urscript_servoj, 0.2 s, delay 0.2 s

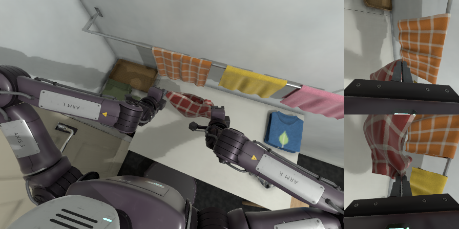R joints 117 66 -109 142 -67 -36 60, 475 -195 353, 76 6 -65, 63 17 76, 3. L joints 134 22 -118 129 -62 -24 89, 497 40 377, 75 -12 -65, 63 -21 75, 2. Torso joints 822. Base. Camera 218 -125 988, 29 16 -94, 24 -97 -9
servoj([2.0440, 1.1503, -1.9055, 2.4863, -1.1718, -0.6250, 1.0399]) # right
rq_move(247) # right
servoj([2.3319, 0.3911, -2.0557, 2.2513, -1.0778, -0.4136, 1.5461]) # left
rq_move(250) # left
set_torso([0.822])
set_base([0.000, 0.000, 0.0000])

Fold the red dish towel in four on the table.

servoj([1.9645, 1.2617, -1.9780, 2.5189, -1.0865, -0.6680, 0.7572]) # right
rq_move(252) # right
servoj([2.2194, 0.3212, -2.0874, 2.1797, -0.9328, -0.4143, 1.3018]) # left
rq_move(246) # left
